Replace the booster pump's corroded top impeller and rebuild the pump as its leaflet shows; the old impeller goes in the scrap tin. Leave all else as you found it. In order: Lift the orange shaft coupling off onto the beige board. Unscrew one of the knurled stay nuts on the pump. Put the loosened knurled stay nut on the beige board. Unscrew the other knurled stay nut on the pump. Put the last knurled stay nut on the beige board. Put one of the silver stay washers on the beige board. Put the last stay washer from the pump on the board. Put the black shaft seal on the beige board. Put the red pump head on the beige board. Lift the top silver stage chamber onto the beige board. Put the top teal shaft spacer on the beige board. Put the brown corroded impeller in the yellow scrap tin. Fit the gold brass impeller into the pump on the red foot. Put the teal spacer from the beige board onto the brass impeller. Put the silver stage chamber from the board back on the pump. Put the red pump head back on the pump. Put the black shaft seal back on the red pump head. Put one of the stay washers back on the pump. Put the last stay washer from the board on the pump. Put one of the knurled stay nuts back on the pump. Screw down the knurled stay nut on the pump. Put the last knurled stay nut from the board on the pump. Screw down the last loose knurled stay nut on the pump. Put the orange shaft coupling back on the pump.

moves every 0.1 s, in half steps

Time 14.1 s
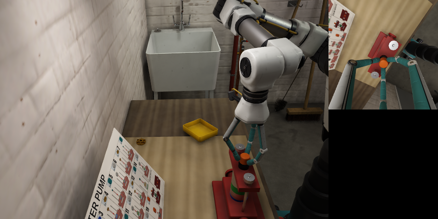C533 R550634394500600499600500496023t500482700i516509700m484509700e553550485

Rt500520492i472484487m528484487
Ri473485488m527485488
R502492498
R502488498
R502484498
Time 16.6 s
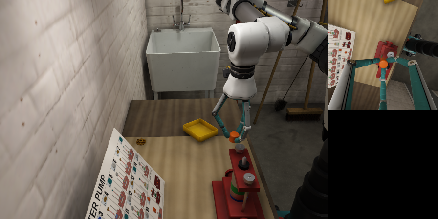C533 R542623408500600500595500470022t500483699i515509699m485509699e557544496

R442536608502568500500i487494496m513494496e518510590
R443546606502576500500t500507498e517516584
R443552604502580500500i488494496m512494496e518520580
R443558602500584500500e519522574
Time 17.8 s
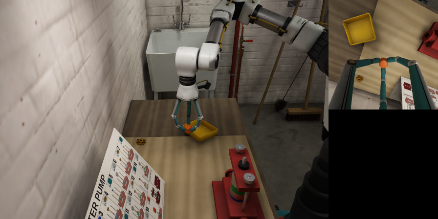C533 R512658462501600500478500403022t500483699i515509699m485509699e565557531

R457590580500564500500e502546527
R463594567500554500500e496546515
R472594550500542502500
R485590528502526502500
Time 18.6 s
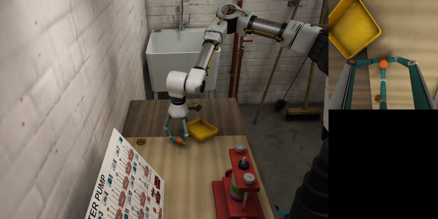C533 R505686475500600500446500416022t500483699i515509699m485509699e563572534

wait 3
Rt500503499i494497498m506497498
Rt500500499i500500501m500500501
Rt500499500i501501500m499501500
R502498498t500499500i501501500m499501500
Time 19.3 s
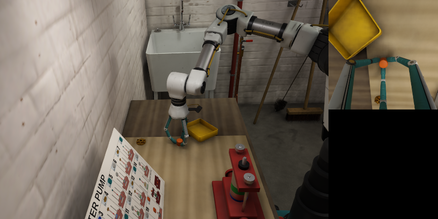C533 R505686475500600500446500416025t500481699i517509700m484509700e562573534

R502488498t500498500i501501499m498501499
R503472496t500497500i502501500m498501500e504486503
R503448496500502500500t500494500i506503500m494503500
R505426493500508500500i505503500m495503500
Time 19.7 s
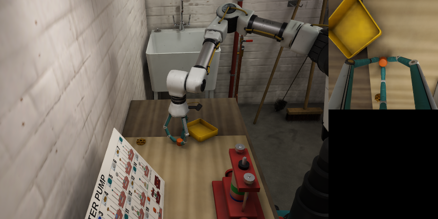C533 R505683474500600500445500416032t500477699i519511700m481511699e563571534

R513406480500522500500e515452504
R526396462500538500500e515440496
R542392442500554500500e510436485
R550396429500566500500e509434479
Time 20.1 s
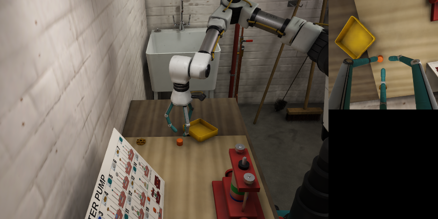C533 R509666469500600500430500429039t500474699i523513699m477513699e566561534

R555402422500576500500e507432469
R558408416500584498500e506428460
R560412412500590498500
R563414411500594498500
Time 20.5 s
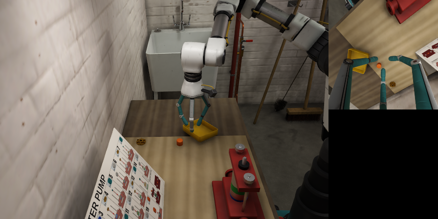C533 R518649455500600500405500470039t500474699i523513699m477513699e567547527

R565418411500596500500
R565422409500598500500e516426440
R566426405500596500500e519422432
R568430403498594500500e524422425
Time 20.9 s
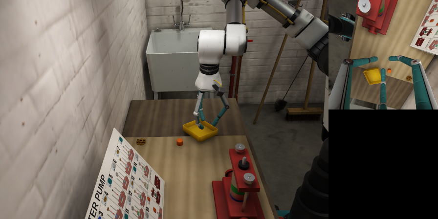C533 R530635439499600501404499528039t500474699i523513699m477513699e570534516

R570436400498590500500e527426421
R570444400498586500500e530430416
R571456398500578498500e528438411
R569474399500568498500
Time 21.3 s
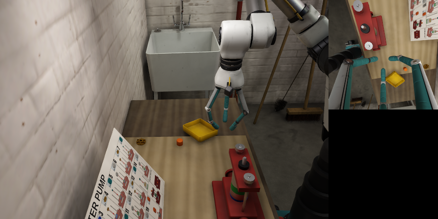C533 R542625422499600500431500573039t500474699i523513699m477513699e575520501

R557502418500554498500
R542530438498540500500
R526556466498524500500
R512570486498514500500
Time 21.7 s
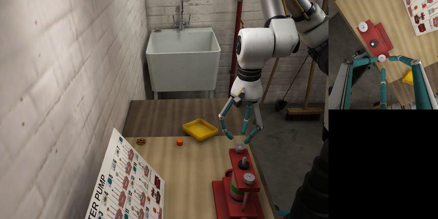C533 R550629410500600500454500589039t500474699i523513699m477513699e577516488

R505562497
R502544498e490508484
R502522498
R504510499
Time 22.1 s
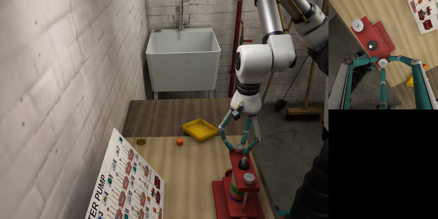C533 R550638409500600500456500590039t500474699i523513699m477513699e574518484

hold
hold
hold
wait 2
R501496496
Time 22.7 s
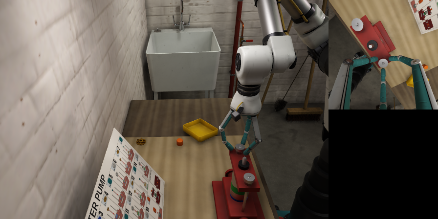C533 R551638410500600500456500590039t500474699i523513699m477513699e574518484

hold
hold
hold
Rt500502500i498499500m502499500
Rt500504500i496498500m504498500
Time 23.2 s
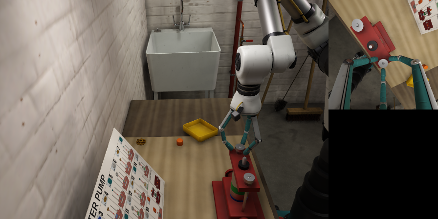C533 R550638409500600500456501590037t500476699i522512699m478512699e574518484

Ri496498500m504498500
Rt500504500i496498500m504498500
Rt500504500i496498500m504498500
Ri496498500m504498500
R502498498500498500500t500499500i499500500m504498500
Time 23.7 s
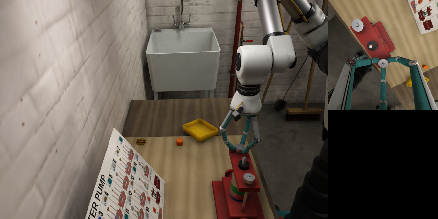C533 R550638409500600500456501590027t500480699i517510700m483510700e574518484

R502498498500496500500t500503499i495497498m505497498
R502500498500488500500t500510497i486492495m512493495
R503500496502476500500t500513496i483490494m515491494
R503498496502454500500
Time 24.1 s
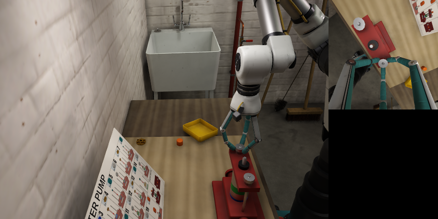C533 R550638409500600500450500587024t500482699i516510699m485509699e574519485

R503498496500432500500t500511497m515492495
R502498498500404500500i486489494e466540533
R502498498500382500500m516493494
R502498498500370500500i487488494e462552536
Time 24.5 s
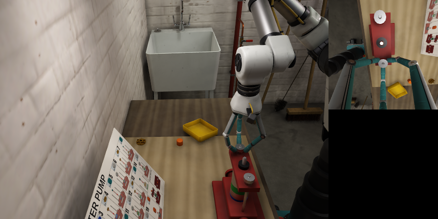C533 R550638409500600500413500550024t500482699i515510699m484509699e568525489

R502498498500366500500
R502498498500364500500e465554531
R502498498500364500500
R502498498500364500500e470552524
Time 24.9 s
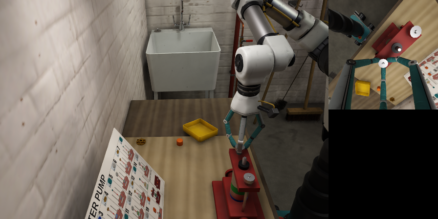C533 R550638409500600500404500471023t500482699i516510699m485509699e562534495

R502498498500364500500
R502498498500362500500e477548519
R503498496500362500500i485490494
R502498498500362500500e480546513
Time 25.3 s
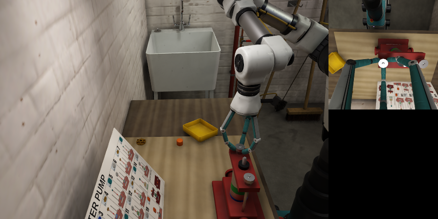C533 R550638409500600500458500409023t500482699i516510699m485509699e557543498

R502498498500364500500
R502498498500364500500e482544509
R502498498500364500500
R502498498500364500500e487538508
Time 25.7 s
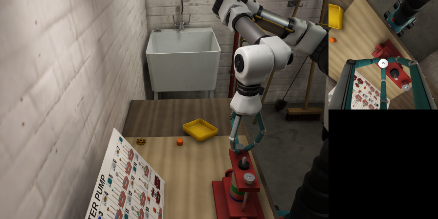C533 R550638409500600500538500408023t500482699i516510699m485509699e554551500

R502498498500362500500
R502498498500362502500
R502498498500362502500e489536506
R502498498500364502500
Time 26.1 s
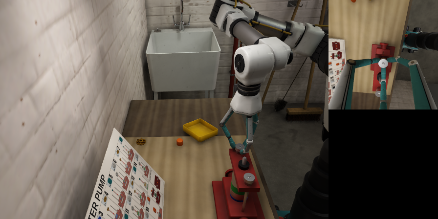C533 R550638409500600499594500467023t500482699i516510699m485509699e552558501

R502498498502364500500
R502498498502364500500t500512497i484488494m515490495e490536500
R500498498500364500500t500511497i486489495m514491495
R500498498500364500500e493530503
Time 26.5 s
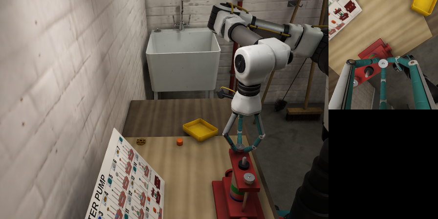C533 R550638409500600500588500547023t500482699i516510699m485509699e550564501

R502498498500366500500
R503498496500386500500
R503498496500414500500
R503498496500450500500
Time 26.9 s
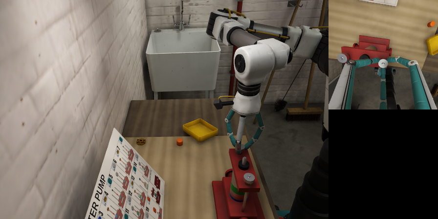C533 R550638409500600500536500593023t500482699i516510699m485509699e549569501

R503498496500476500500
hold
hold
Rm515492494
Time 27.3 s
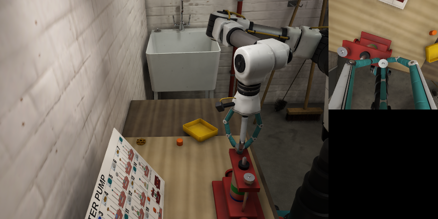C533 R550638409500600500526500596023t500482699i516510699m485509699e549570501

Rt500508497i489492496m511494496
R503498496500502500500t500503499i496497499m504498499
R502498498500504500500t500499500i501500500m499500500
R502498498500510500500t500499500i501500500m499500500e501492506
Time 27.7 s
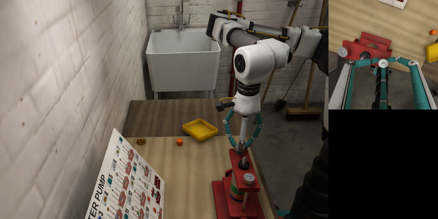C533 R550638409500600500527500596026t500481699i517511700m484510699e549570501

R502498498500524500500t500498500i501501500m498500500
R500498498500554500500t500498500i501501500m498501500
R500498498500586500500t500497500i502501500m497501500
R500498498502614500500t500499500m498501500e506474501
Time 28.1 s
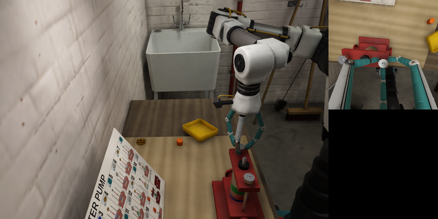C533 R550638409500600500553500585031t500478699i519512700m481511699e549567501

R503498496502632500500i502501500
R503498496502640500500t500499501m499501500e510462502
R505500497500642500500m499501500
R502500500500642500500m499501500
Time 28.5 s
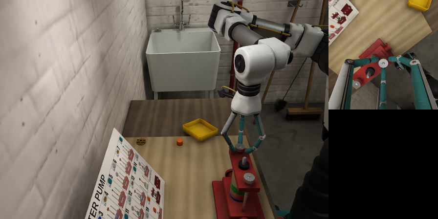C533 R550638409500600500596500529034t500477699i520512700m480512699e551561500

R502498498500644500500t500499500e512464502
R502498498500644500500
R503498496502644500500
R502498498500642500500e515460496
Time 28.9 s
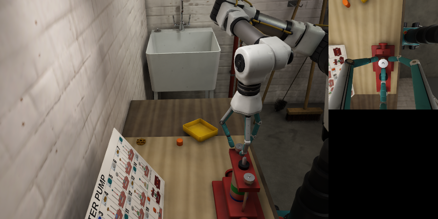C533 R550638409500600500578500437036t500476700i521513700m479512699e553555500

R500498498500642500500
R502498498500644500500
R502498498500644500500e517460493
R502498498500644500500
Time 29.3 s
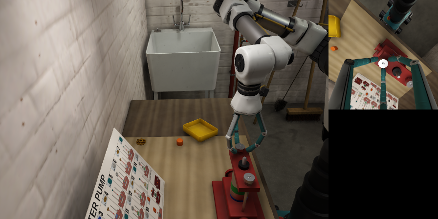C533 R550638409500600500501500400036t500476700i521513700m479512699e555548499

R502498498500642500500e522452489
R502498498500644500500
R503498496500644500500
R503498496500644500500e527452484
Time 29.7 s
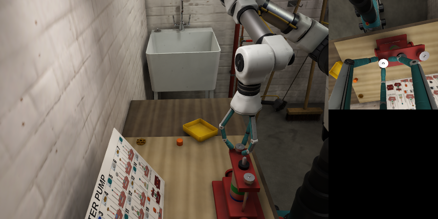C533 R550638409500600500424500435036t500476700i521513700m479512699e559539497

R500498498500642500500
R502498498500642500500e534444477
R502498498500638500500
R502498498500618500500
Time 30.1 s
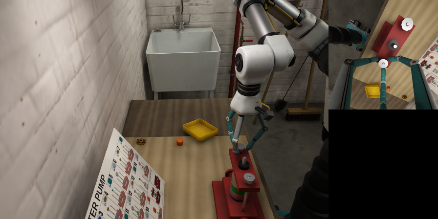C533 R550638409500600500401500515036t500476700i521513700m479512699e565529492

R500498498500588500500
R500498498500552500500
hold
R502498498
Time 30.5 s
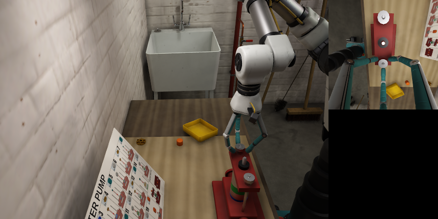C533 R550638409500600500415500553036t500476700i521513700m479512699e568526490

hold
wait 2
R502498498500498500500t500503500i497498500m502498500e502498498
R502498498500496500500t500505500i495497500m504497500
R503498496500490500500t500505500i495497500
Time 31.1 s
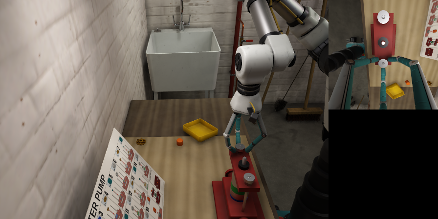C533 R550638409500600500415500553030t500479700i518511700m481511699e568525490

R503498496502484500500t500505500i495497500m504498500
R502500498500468500500t500505500i499499500m501500500
R502500498500448500500t500503499i495496498m505498499
R502500498500414500500t500507497i490492496m511494496e476534523
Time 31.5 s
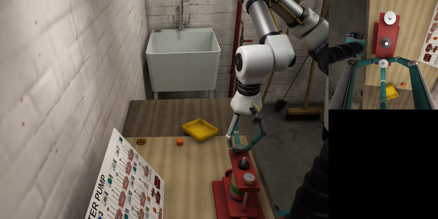C533 R550638409500600500407500537026t500482700i516511700m482510700e567527491

R502498498500388500500t500511495i484488493m517491493
R503498496500370500500t500513495m515492494
R502498498500364500500e470552526
R502496498500362500500t500511497
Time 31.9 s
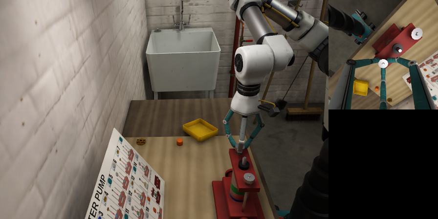C533 R550638409500600500406500466023t500482699i515510699m484509699e561536495

R502496498500362502500
R502496498500362500500e475552518
R502496498500362500500
R502496498500362500500e482542513
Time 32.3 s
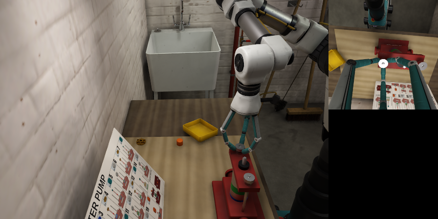C533 R550638409500600500463500407023t500482699i515510699m484509699e557544498

R502498498500362500500
R502498498500362500500
R502496498500362502500i486487494e485542508
R502496498500362502500
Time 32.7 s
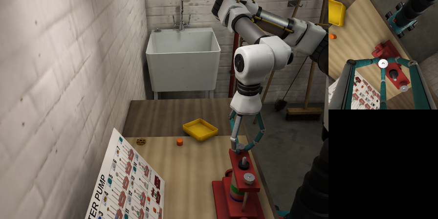C533 R550638409500600500545499410023t500482699i515510699m484509699e554552500

R502496498500362502500e489534504
R503498496502362500500
R500496498502362500500
R503496496500360500500e489536502
